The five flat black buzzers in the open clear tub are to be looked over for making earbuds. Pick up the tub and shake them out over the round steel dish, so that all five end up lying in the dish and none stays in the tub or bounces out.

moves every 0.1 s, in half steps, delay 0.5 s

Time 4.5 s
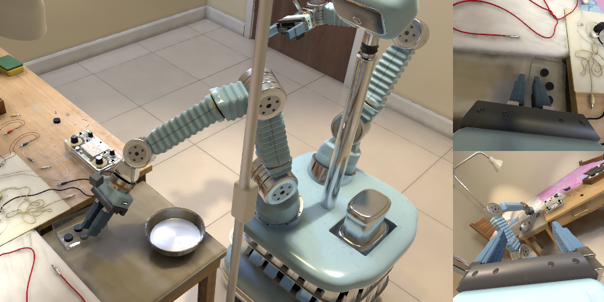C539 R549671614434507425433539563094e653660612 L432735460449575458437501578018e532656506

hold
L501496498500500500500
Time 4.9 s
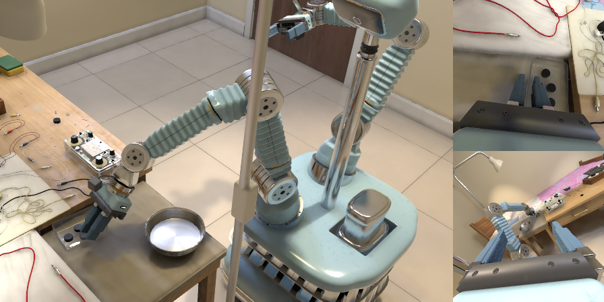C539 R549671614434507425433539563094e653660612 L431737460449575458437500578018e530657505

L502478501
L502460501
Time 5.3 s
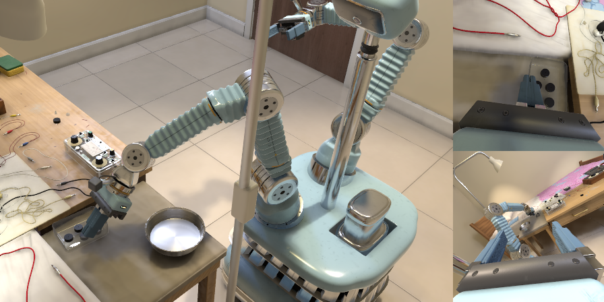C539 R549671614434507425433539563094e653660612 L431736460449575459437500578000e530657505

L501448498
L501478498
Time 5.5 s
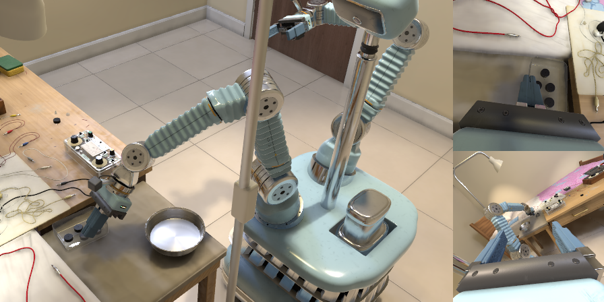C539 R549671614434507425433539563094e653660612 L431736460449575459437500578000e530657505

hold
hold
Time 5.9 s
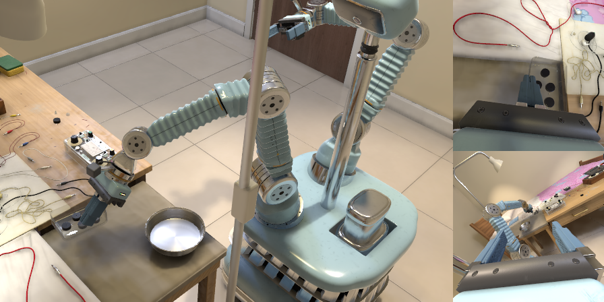C539 R549671614434507425433539563094e653660612 L431725460449575459437500578000e534656506

L510480498491510486500
L520470499486516480500
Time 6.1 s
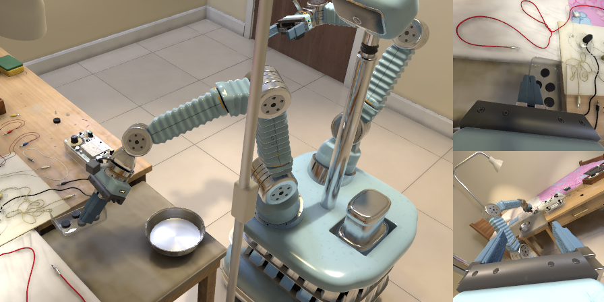C539 R549671614434507425433539563094e653660612 L431724460449575458437500578000e534656506

L532466496483520477500e516494512
L545460494483522474500
L555462492484524473500
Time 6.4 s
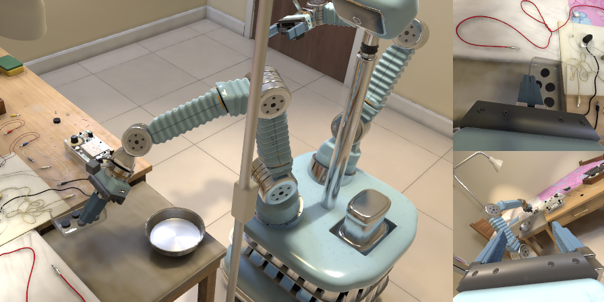C539 R549671614434507425433539563094e653660612 L431724460449575458437500578000e534656506

L560464492484524473500
L566470491484524473500
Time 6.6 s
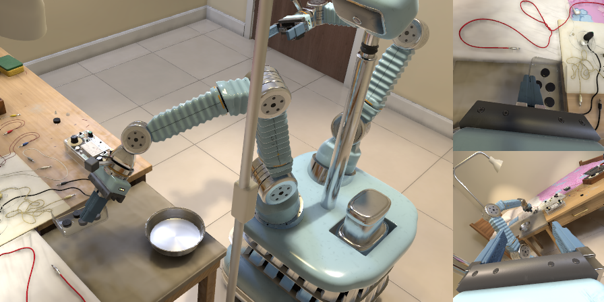C539 R549671614434507425433539563094e653660612 L432722460451576458440506580000e535656506

L569474488485526471500
L570478487487526473500
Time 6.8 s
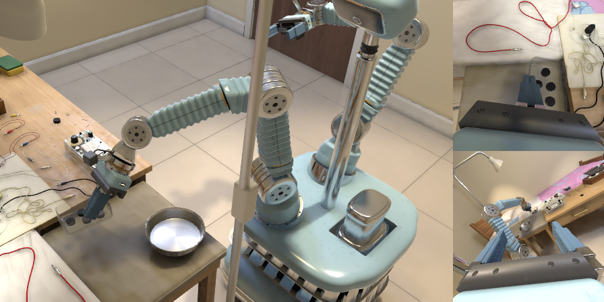C539 R549671614434507425433539563094e653660612 L435719460454578456446515583000e536655507

L568480485485526474500
L568482485485526474500
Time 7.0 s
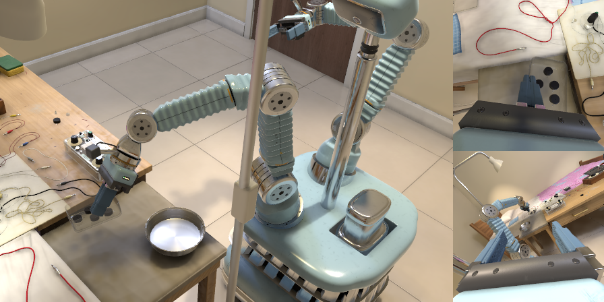C539 R549671614434507425433539563094e653660612 L440716459458579455455525586000e540654508

L564482484485526474500
L561484484487526475500e539502507
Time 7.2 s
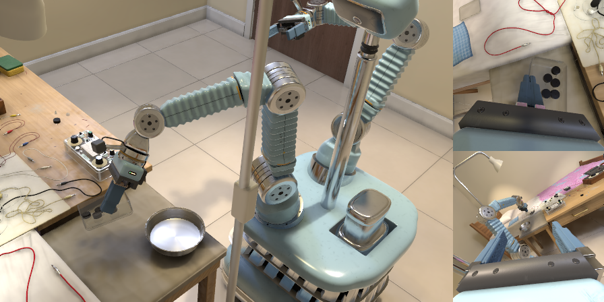C539 R549671614434507425433539563094e653660612 L446713458462580454465533588000e544654509

L558484485487528475500e537502509
L554486486484528476500
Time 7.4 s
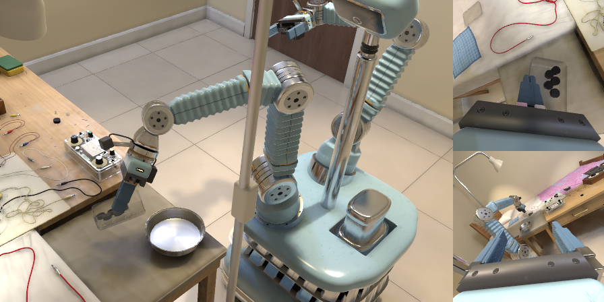C539 R549671614434507425433539563094e653660612 L453711457465582454477541589000e549654510

L550488488483526477500
L547490488481524476500
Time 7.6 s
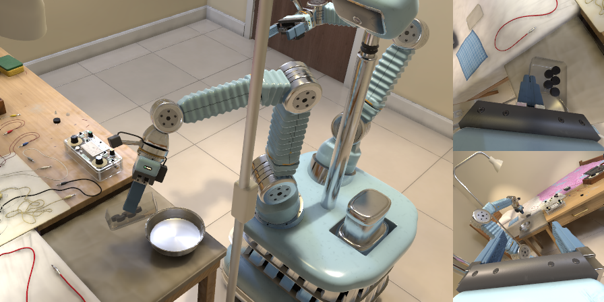C539 R549671614434507425433539563094e653660612 L460709455468582452490547588000e554654510

L543490493481524476500
L538492496480524474500
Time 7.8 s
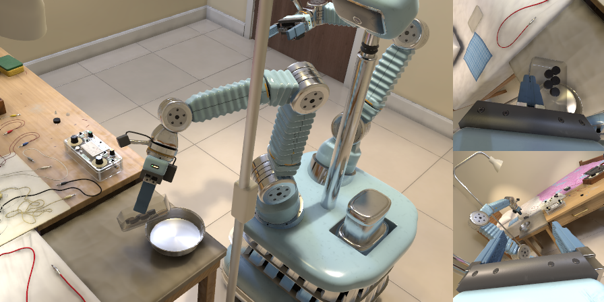C539 R549671614434507425433539563094e653660612 L466708454471582451502552586000e558654511

L533494499478522476500
L527498505476520476500
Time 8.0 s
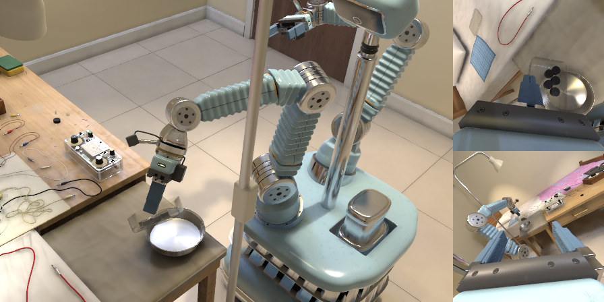C539 R549671614434507425433538563094e653660612 L472706452473582450515555582000e562654512

L521502510473516476500
L512506513470514477500
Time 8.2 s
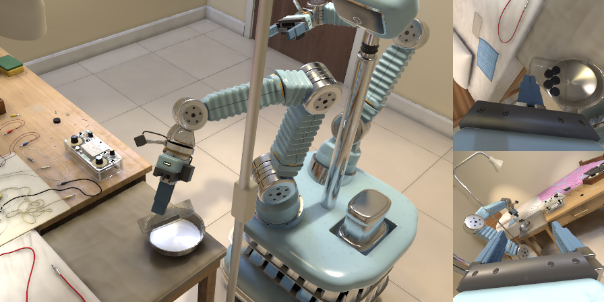C539 R549671614434507425433539563094e653660612 L477706451475581447527559576000e566655512

L501510517470510477500
L494514522469506478500e471492528
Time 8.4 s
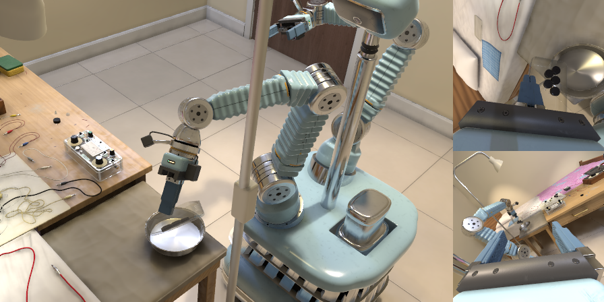C539 R549671614434507425433539563094e653660612 L480705451477579443538561569000e569655513

L489518525467502480500
L488518526467498480500
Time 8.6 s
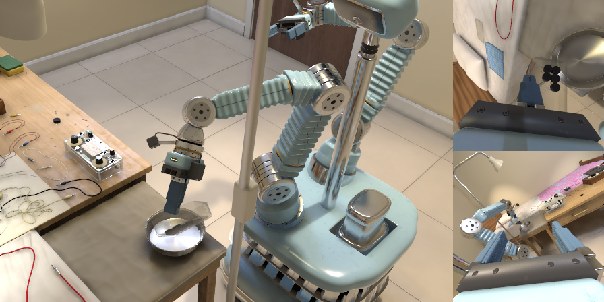C539 R549671614434507425433539563094e653660612 L483705451479576438548563561000e571656514

L486514525468494482500
L487512524469492484500
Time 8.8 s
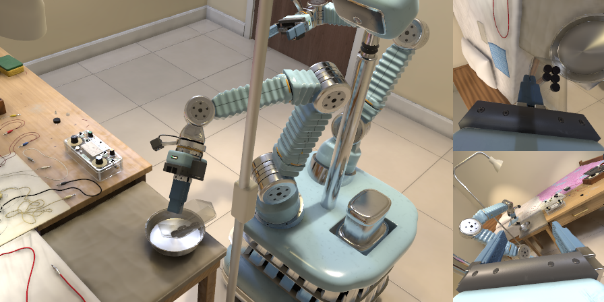C539 R549671614434507425433538563094e653660612 L485706453482571432557564551000e571655516

L489506519472492486500
L490504518474492488500
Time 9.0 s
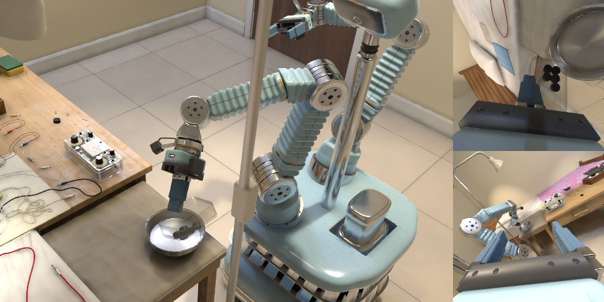C539 R549671614434507425433538563094e653660612 L484707455485564425563565543000e569655518

L491502516476492487500
L493502515475490486500
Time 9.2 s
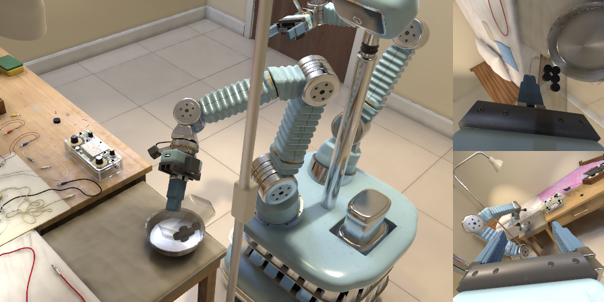C539 R549671614434507425433539563094e653660612 L483709457490556418568565535000e564654520

L496498505475490486500
L500496497476488487500
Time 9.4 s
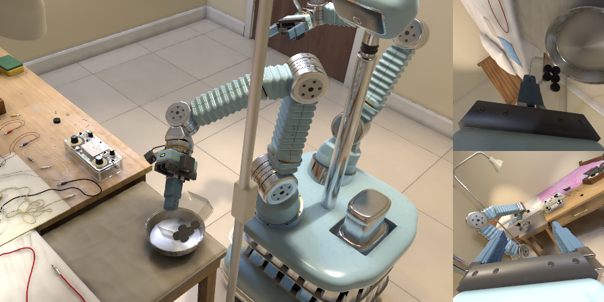C539 R549671614434507425433539563094e653660612 L481711460495547412570564530000e558653520

L493502508478488486500
L484508521478488486500
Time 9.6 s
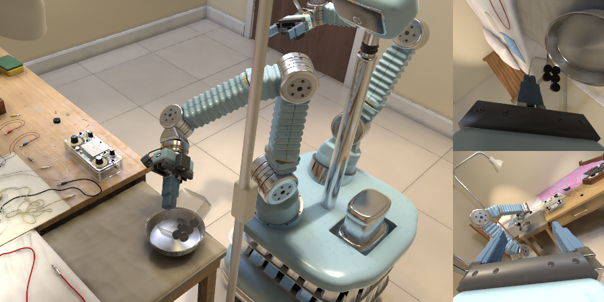C539 R549671614434507425433539563094e653660612 L480711462500538408573564526000e552653519

L491504511
L502494494
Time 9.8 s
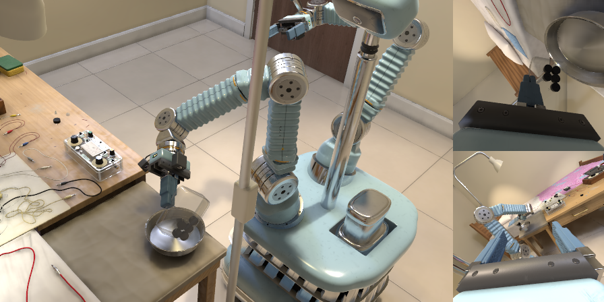C539 R549671614434507425433539563094e653660612 L480712464504530405575562523000e546653517

L504494495498500499500
L495504509
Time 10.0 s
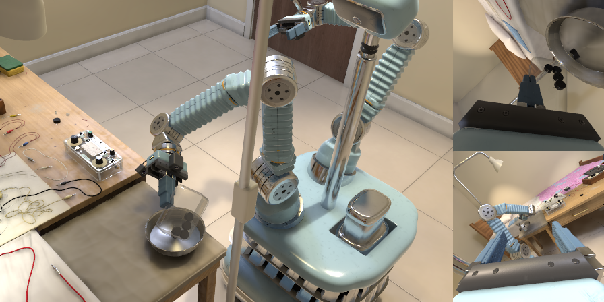C539 R549671614434507425433539563094e653660612 L479712463509522403577560521000e540654515

L492506512
L498500506
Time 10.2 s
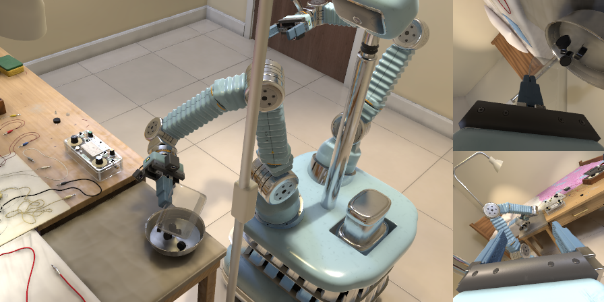C539 R549671614434507425433539563094e653660612 L478713465514514402579558520000e531655511

hold
hold
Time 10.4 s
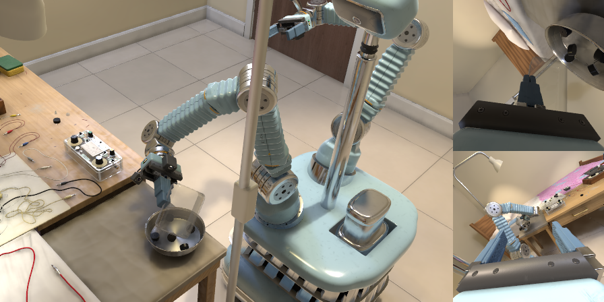C539 R549671614434507425433539563094e653660612 L478713465515511402579558519000e530656510

hold
hold
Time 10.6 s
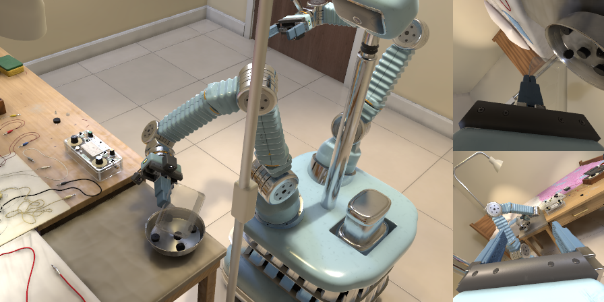C539 R549671614434507425433539563094e653660612 L477713466515511402580557519000e529656509

hold
hold
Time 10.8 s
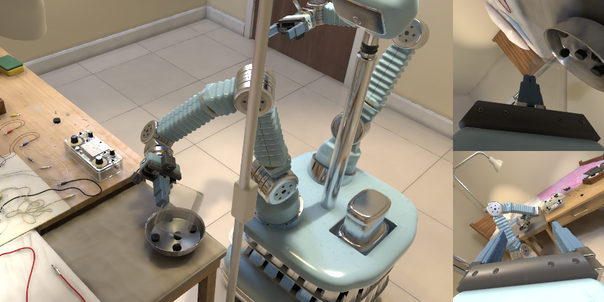C539 R549671614434507425433539563094e653660612 L477714467515511402580557519000e528657509

hold
hold
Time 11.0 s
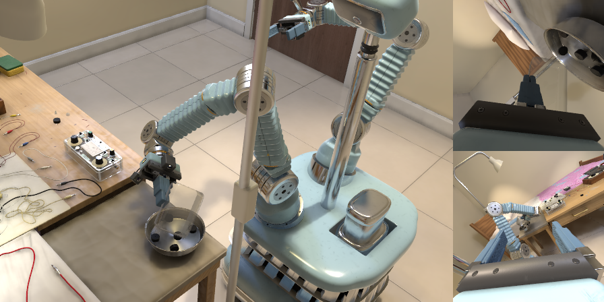C539 R549671614434507425433539563094e653660612 L477714467515511402580557519000e528657509

hold
hold
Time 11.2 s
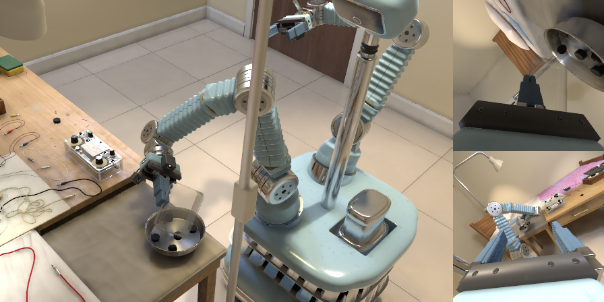C539 R549671614434507425433539563094e653660612 L477714467515511402580557519000e528657509

L505494494508504507500
L512490489518510513500
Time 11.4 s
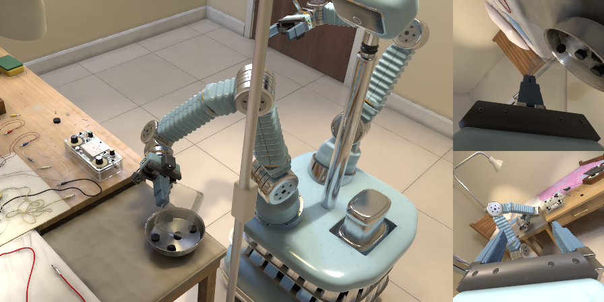C539 R549671614434507425433539563094e653660612 L477714467515511402580557519000e528657509

L517488483527512518500
L517490480532514518500
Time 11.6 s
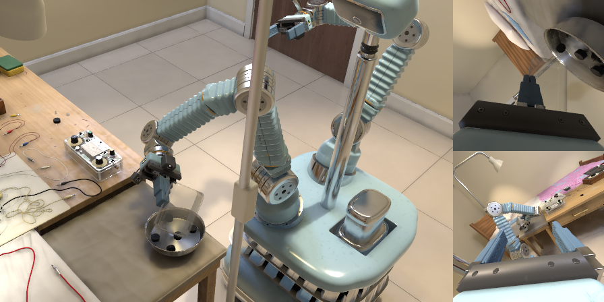C539 R549671614434507425433539563094e653660612 L477714467515511402580557519000e528657509

L517490478534514519500e598490546
L517488478534514519500e593496539
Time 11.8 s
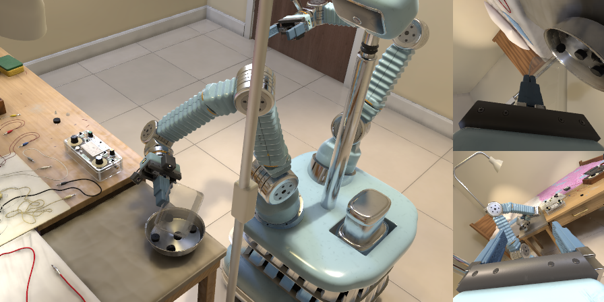C539 R549671614434507425433539563094e653660612 L477714467515511402580557519000e528657509

L515488476537512519500
L512486474537512519500
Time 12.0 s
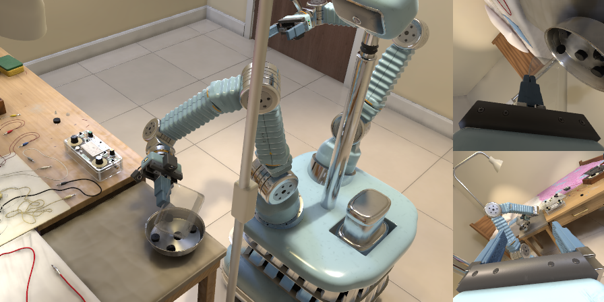C539 R549671614434507425433539563094e653660612 L477713466512517402578559520000e534655512

L514482472537508519500
L516476472535504520500
